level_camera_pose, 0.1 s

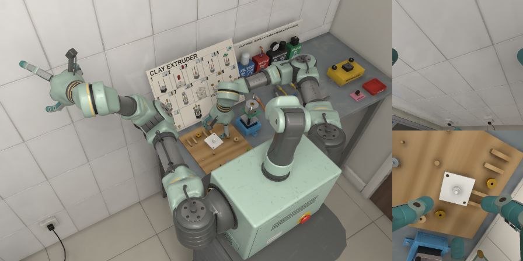R 100 1117 904, -10 99 12, -43 -15 89, 63, tips 0 -40 146, 34 20 147, -34 20 146. L -395 694 727, -69 35 63, 68 2 74, 142, tips 0 82 147, 71 -41 147, -71 -41 147. Base. Camera 1236, 1 78 62, 100 -1 0
R525779476490599512457485589063t500500500i500500500m500500500 L401674432431535563568502574142t500500500i500500500m500500500 B500500500

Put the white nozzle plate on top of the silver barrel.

R523791476490599512456485589064 L401673432
